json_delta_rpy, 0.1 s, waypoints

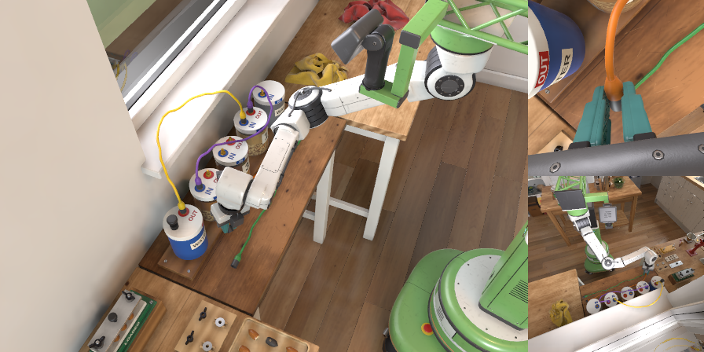R 674 495 928, 20 0 -98, -38 -92 -8, 18. Base. Camera 136 978 2041, 39 -48 -78, -81 -59 -5

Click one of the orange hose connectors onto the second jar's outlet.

{"arm": {"position": {"x": 21.9, "y": -30.6, "z": 32.7}, "rotation": {"roll": -7.6, "pitch": -14.5, "yaw": 18.5}, "grip": 0.00}, "base": {"forward": -0.2, "left": -0.3, "turn_left": 0.0}}
